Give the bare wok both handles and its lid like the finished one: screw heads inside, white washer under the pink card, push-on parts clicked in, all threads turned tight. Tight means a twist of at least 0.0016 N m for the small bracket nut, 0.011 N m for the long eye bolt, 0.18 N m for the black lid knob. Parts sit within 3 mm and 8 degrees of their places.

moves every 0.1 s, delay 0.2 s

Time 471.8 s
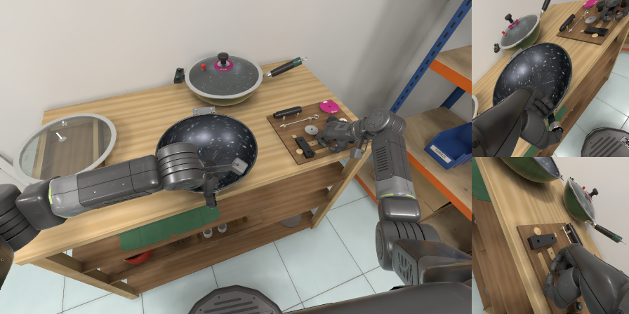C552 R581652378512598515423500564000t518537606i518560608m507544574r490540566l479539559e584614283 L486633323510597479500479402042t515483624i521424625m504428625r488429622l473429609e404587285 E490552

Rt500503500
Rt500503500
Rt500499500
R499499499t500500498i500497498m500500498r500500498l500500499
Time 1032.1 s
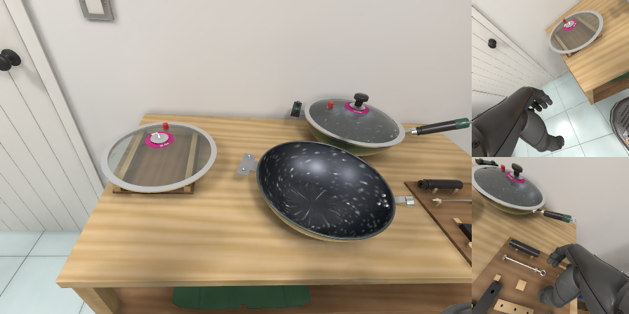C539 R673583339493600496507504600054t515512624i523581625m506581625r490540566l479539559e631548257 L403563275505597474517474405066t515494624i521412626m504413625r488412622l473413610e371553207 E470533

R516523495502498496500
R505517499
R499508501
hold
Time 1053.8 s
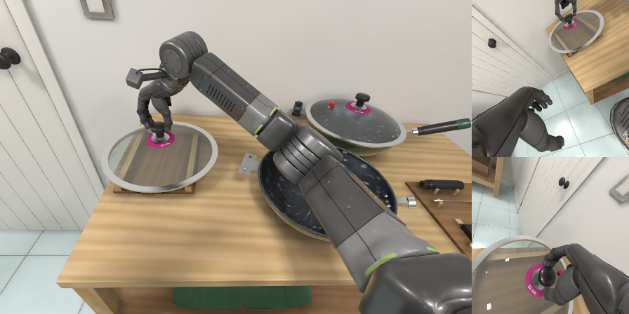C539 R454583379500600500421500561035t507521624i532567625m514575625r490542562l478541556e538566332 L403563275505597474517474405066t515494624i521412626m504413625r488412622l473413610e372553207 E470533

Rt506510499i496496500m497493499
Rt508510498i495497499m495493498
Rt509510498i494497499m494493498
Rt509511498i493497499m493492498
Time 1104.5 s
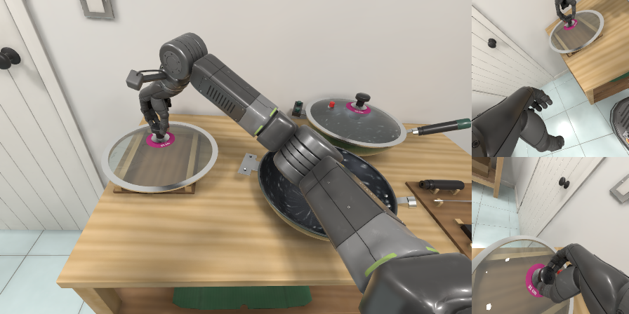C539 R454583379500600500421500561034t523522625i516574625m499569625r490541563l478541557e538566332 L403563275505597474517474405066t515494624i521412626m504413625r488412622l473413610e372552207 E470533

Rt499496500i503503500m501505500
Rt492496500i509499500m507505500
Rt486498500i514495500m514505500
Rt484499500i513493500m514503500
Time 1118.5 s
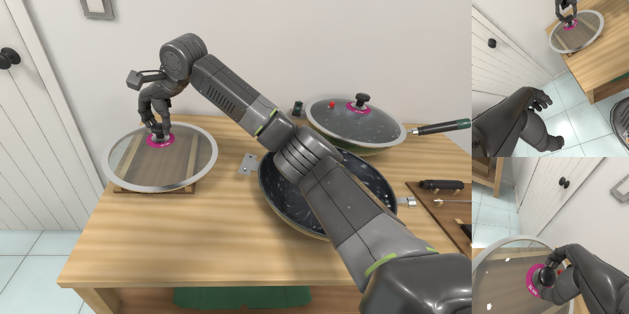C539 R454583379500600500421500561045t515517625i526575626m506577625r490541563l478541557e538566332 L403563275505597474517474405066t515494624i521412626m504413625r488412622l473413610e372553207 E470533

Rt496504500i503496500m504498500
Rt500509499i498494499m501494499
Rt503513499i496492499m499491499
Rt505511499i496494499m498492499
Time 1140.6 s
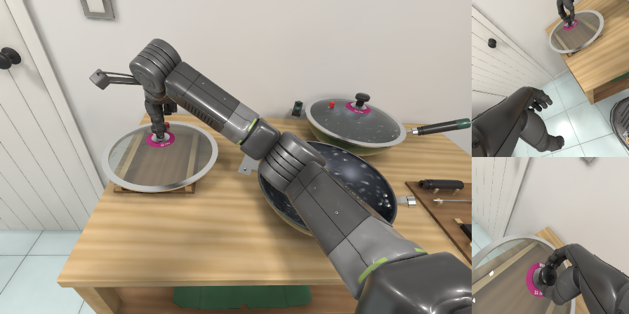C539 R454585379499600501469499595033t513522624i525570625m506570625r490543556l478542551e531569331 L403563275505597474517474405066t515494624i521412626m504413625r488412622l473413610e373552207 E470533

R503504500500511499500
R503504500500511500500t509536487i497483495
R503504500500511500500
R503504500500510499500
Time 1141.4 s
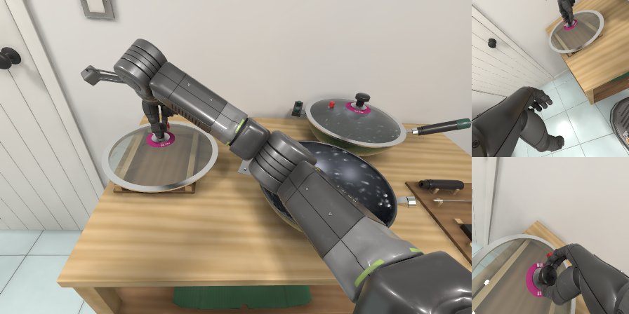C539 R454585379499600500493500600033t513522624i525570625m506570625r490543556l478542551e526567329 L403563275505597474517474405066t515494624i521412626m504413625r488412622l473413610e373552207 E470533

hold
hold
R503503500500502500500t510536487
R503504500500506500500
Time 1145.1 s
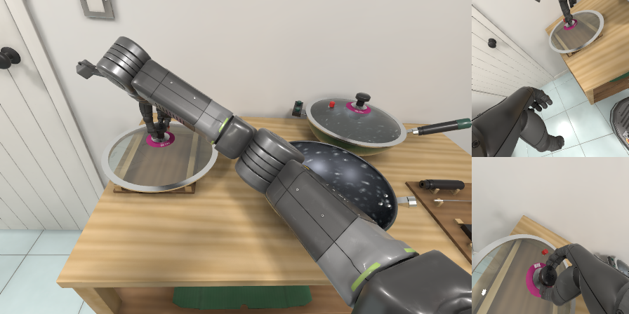C539 R454585379499600500517500598043t514518624i523576626m507575626r490543556l478542551e519565327 L403563275505597474517474405066t515494624i521412626m504413625r488412622l473413610e373552207 E470533

Rt500501500r500499504
Rr499500504l501500503
Rr500500502l501500502
Rr500500502
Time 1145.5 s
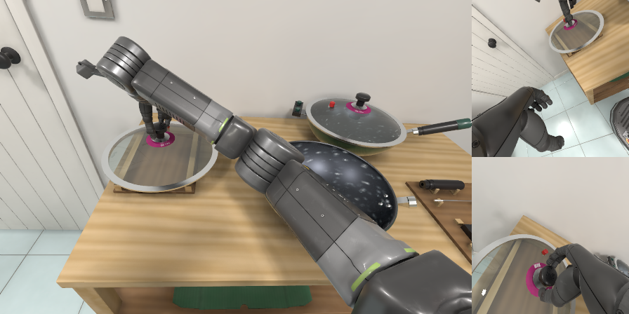C539 R454585379499600500518500598049t515515624i523578626m507579626r490541562l478539556e519565327 L403563275505597474517474405066t515494624i521412626m504413625r488412622l473413610e373552207 E470533

Rr500500502l500500502
hold
Rr500499501
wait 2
R502499499500501500500
R503499499500503499500
hold
R502499500
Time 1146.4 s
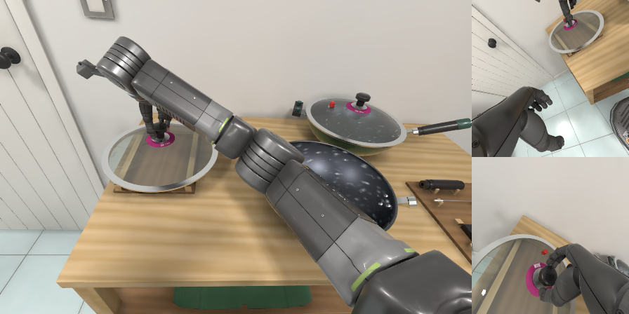C539 R454585379499600500518500598049t515515624i523578626m507579626r490540566l479539559e519565327 L403563275505597474517474405066t515494624i521412626m504413625r488412622l473413610e373552207 E470533

R502499500
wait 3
Rt500505500i500495500m500494500
hold
Rt500505500i500495500m500494500
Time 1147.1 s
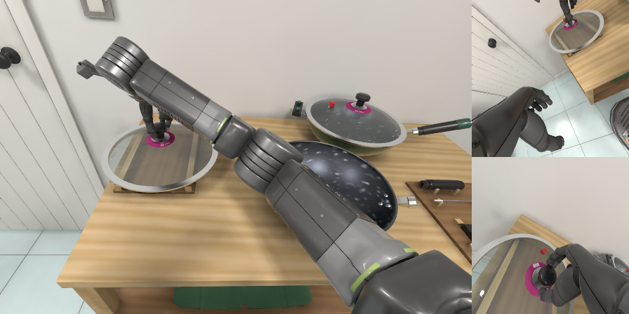C539 R455585379500600500520500598049t515515624i523578626m507579626r490540566l479539559e519565327 L403563275505597474517474405066t515494624i521412626m504413625r488412622l473413610e373552207 E470533

Rt500504500i500495500m500494500
Rt500499500i500495500m500494500
Rt500501500i500499500m500499500
Rt501515497i499494498m499494497r500500499l500500499
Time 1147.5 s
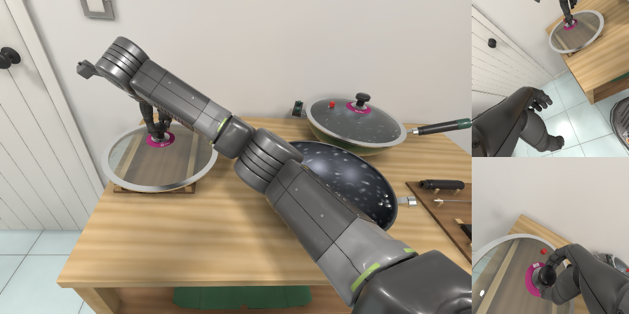C539 R455585379500600500520500598038t515520625i524573626m507572626r490540566l479539559e519565327 L403563275505597474517474405066t515494624i521412626m504413625r488412622l473413610e373552207 E470533

Rt502529492i499488496m499489495r500500497l501500497
Rt503536487i498483495m499484493
Rt503534488r500500497l501501497
Rt504534488i498481495m500483493r500500497
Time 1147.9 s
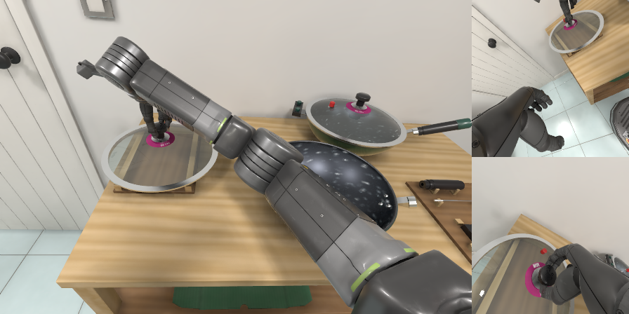C539 R455585379500600500520500598035t515521624i524572625m506570625r490540565l479539558e519565327 L403563275505597474517474405066t515494624i521412626m504413625r488412622l473413610e373552207 E470533

Rm500483494r500500497l500500498
Rr500500497l500500498
hold
Rr500501497l500501498
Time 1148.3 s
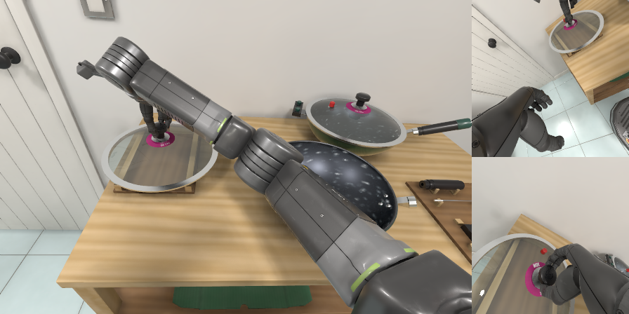C539 R455585379500600500520500598034t515522624i524571625m507570625r490540561l479540555e519565327 L403563275505597474517474405066t515494624i521412626m504413625r488412622l473413610e373552207 E470533

hold
hold
R501496500r499501499l500501499
R501493500
R501487500
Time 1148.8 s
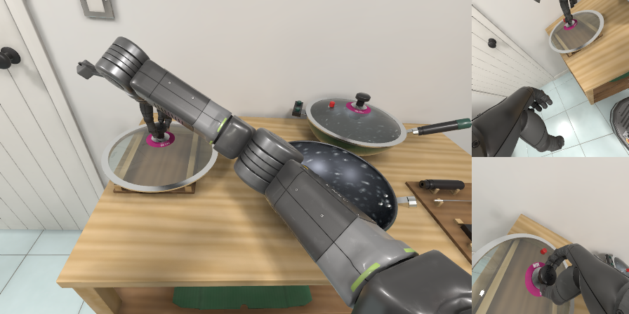C539 R455585379500600500520500598034t515522624i524571625m507570625r490541557l479540552e519565327 L403563275505597474517474405066t515494624i521412626m504413625r488412622l473413610e373552207 E470533

R502479499r500501499l500501499
R502472498
R502465498
R501461499
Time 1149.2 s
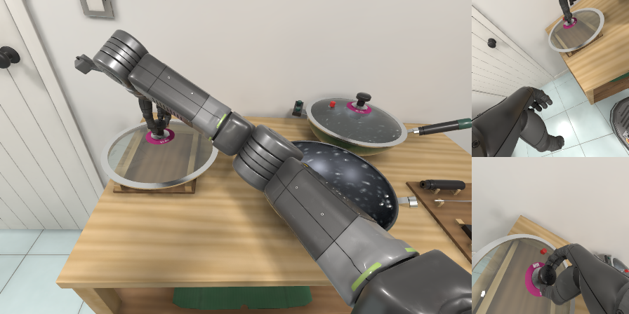C539 R455582379501600500520500598034t515522624i524571625m507570625r490542557l478542551e519563326 L403563275505596474517474405066t515494624i521412626m504413625r488412622l473413610e373552206 E470533

R502459499
R508462497500498500500e504473501
R515465495500495500500e518474506
R526476492500492500500e533487511
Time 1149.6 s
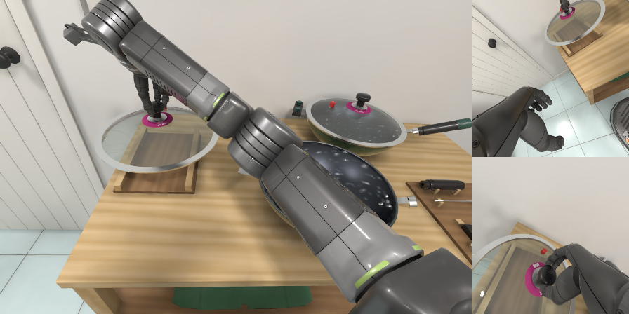C539 R455568379500600500520500598034t515522624i524571625m507570625r490542556l478542551e516554326 L403563275505597474517474405066t515494624i521412626m504413625r488412622l473413610e373552206 E470533

R534487488500489500500e541503513
R538495487500488500500e546510512
R538496487500488500500e549505509
R537497487500487500500e551497507
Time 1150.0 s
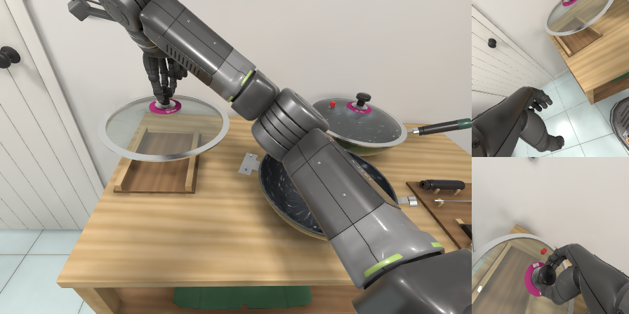C539 R464558376501600500509500600034t516522624i524571625m507570625r490542556l478542551e528549330 L404563275505597474517474405066t515494624i521412626m504413625r488412622l473413610e373552207 E470533

R537497487499487500500e554493503
R537497487499487500500e553491499
R537495487499488501500e553490495
R537497486499488500500e549496493
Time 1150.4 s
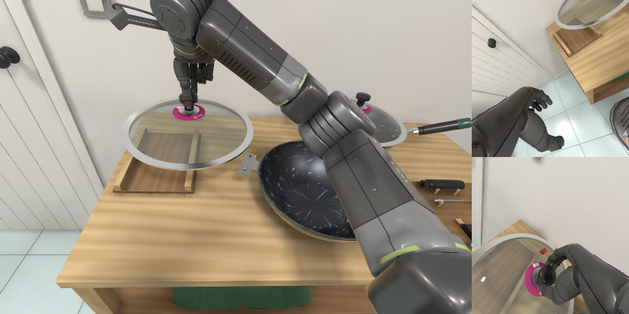C539 R479559371501600501491499600034t516522624i524571625m507570625r490542556l478542551e549549334 L403563275505596474517474405066t515494624i521412626m504413625r488412622l473413610e372552206 E470533

R537497487500488500500
R536496487500487500500
R536496487500487500500
R536496487499488500500
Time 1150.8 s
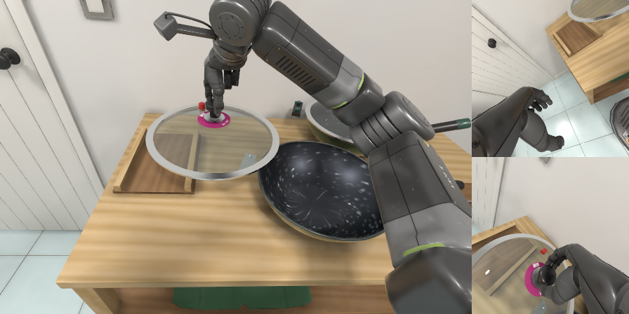C539 R494559366501600501473500596034t516522624i524571625m507570625r490542556l478542551e570548331 L403564275505596474517474405066t515494624i521412626m504413625r488412622l473413610e372553206 E470533

R536496487499488500500
R536496487500487500500
R536496487500487500500
R536496486500488500500
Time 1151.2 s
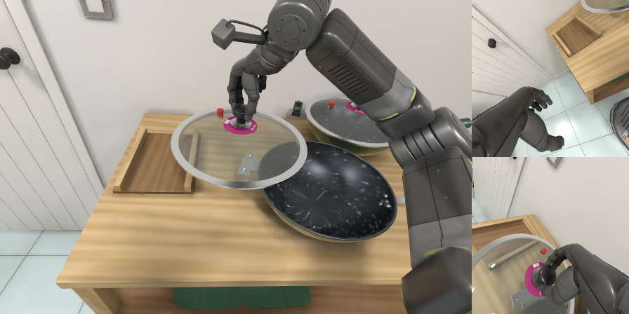C539 R509559361501600500456500590034t516522624i524571625m507570625r490542556l478542551e586551325 L403563275505596474517474405066t515494624i521412626m504413625r488412622l473413610e372553206 E470533

R536496486500488500500
R535497486500488500500
R536497487500488500500
R536496487500487500500
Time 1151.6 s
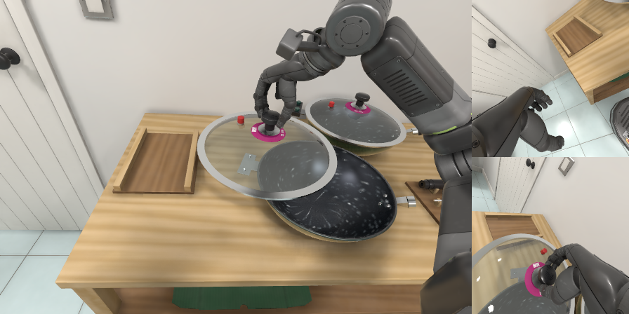C539 R524559356500600501440500580034t516522624i524571625m507570625r490542556l478542551e602553315 L403563275505596474517474405066t515494624i521412626m504413625r488412622l473413610e372553207 E470533

R535496487499487500500
R535496486499488500500
R534497486500488500500
R532497487500489500500
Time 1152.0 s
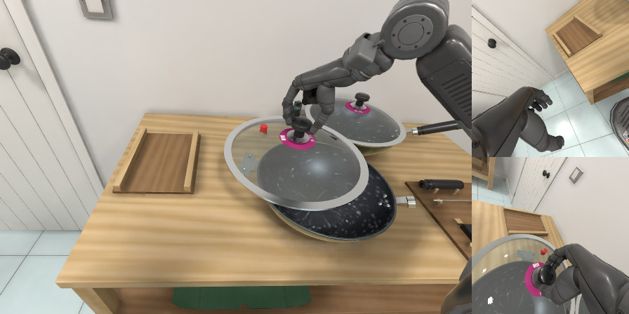C539 R539559351500600501427500568034t516522624i524571625m507570625r490542556l478542551e614552302 L403563275505596474517474405066t515494624i521412626m504413625r488412622l473413610e372553207 E470533

R529499489500490500500
R521506492500493500500
R512514494500495500500
R504515496
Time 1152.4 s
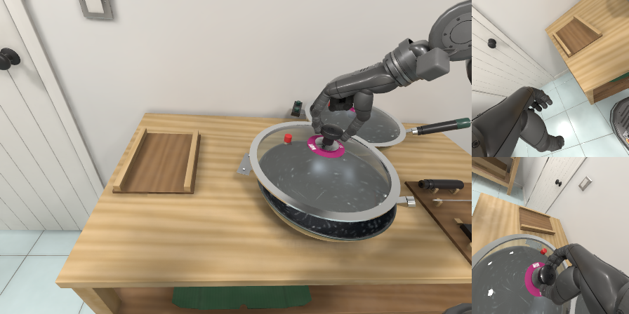C539 R554560346500600501416500554034t516522624i524571625m507570625r490542556l478542551e624550286 L403563275505596474517474405066t515494624i521412626m504413625r488412622l473413610e372553207 E470533

R501511498
R499506499
R499504499
hold
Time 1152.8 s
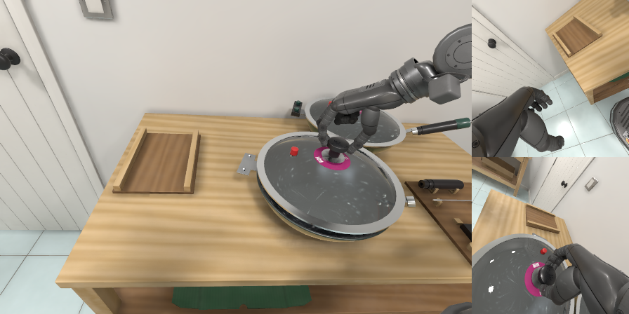C539 R556566345500600501414500551034t516522624i524571625m507570625r490542556l478542551e625549282 L403563275505596474517474405066t515494624i521412626m504413625r488412622l473413610e372553207 E470533

hold
hold
hold
hold
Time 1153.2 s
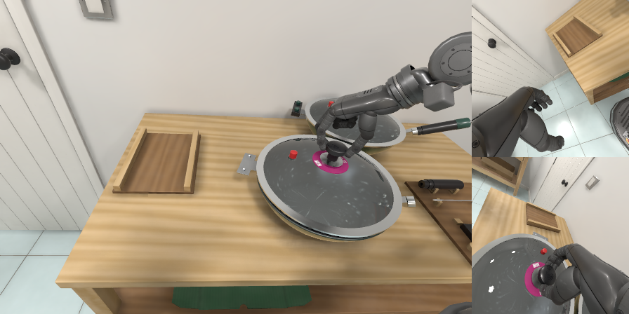C539 R556568345500600500414500552034t516522624i524571625m507570625r490542556l478542551e626549281 L403563275505596474517474405066t515494624i521412626m504413625r488412622l473413610e372553207 E470533

hold
hold
hold
hold
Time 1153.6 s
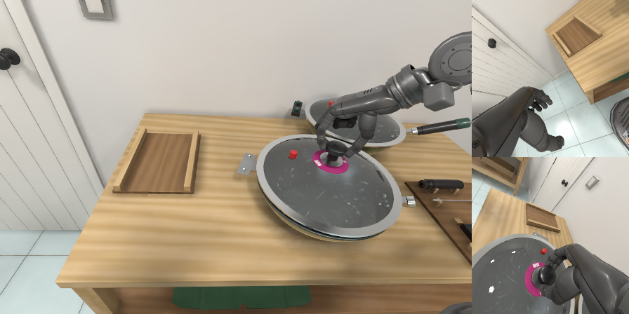C539 R556568345500600500414500552034t516522624i524571625m507570625r490542556l478542551e626549281 L403563275505596474517474405066t515494624i521412626m504413625r488412622l473413610e372553207 E470533

R498497498
hold
hold
hold
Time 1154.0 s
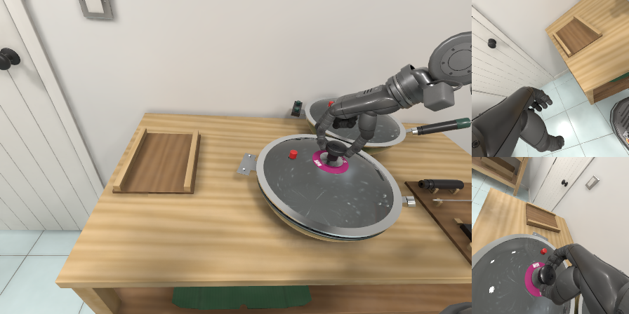C539 R556568345500600501414500552034t516522624i524571625m507570625r490542556l478542551e626549281 L403563275505596474517474405066t515494624i521412626m504413625r488412622l473413610e372553207 E470533

hold
R500498499
R500500500
R500502500500499500500
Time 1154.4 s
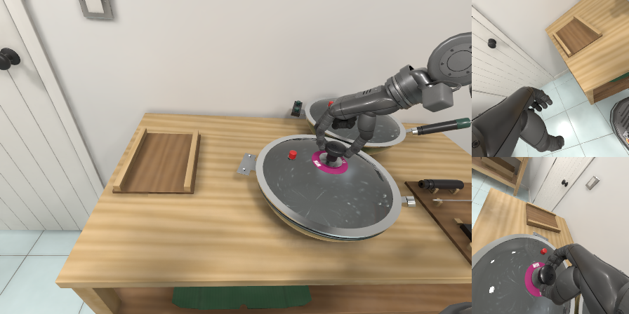C539 R556568345500600501414500552034t516522624i524571625m507570625r490542556l478542551e626549281 L403563275505596474517474405066t515494624i521412626m504413625r488412622l473413610e372553207 E470533

R500502499
R500502498
R499501498
R500500499
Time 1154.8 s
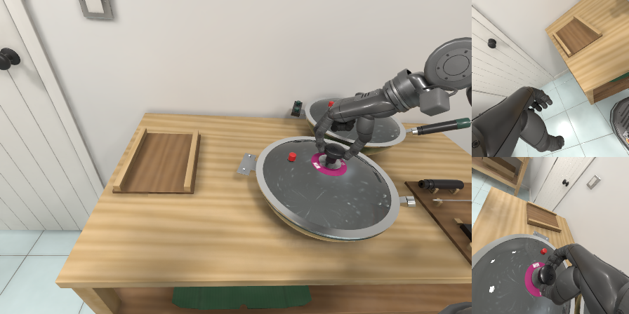C539 R556570345500600500414500551034t516522624i524571625m507570625r490542556l478542551e626548281 L403563275505596474517474405066t515494624i521412626m504413625r488412622l473413610e372553207 E470533

R500498499
hold
hold
hold
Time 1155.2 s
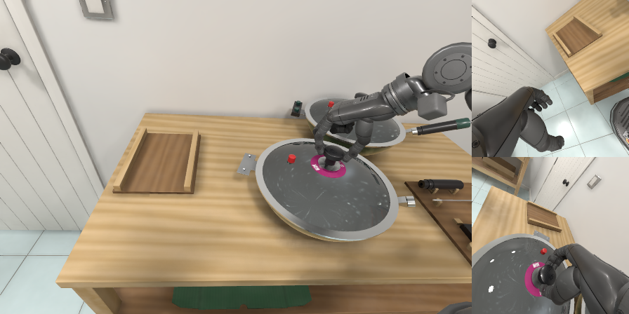C539 R556571346500600500414500551034t516522624i524571625m507570625r490542556l478542551e626548280 L403563275505596474517474405066t515494624i521412626m504413625r488412622l473413610e372553207 E470533

hold
hold
hold
R499496499
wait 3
R500499499t501522494i498488497m500490496
Rt500504500i500498500m500498500
Rt500499500i500501500m500501500
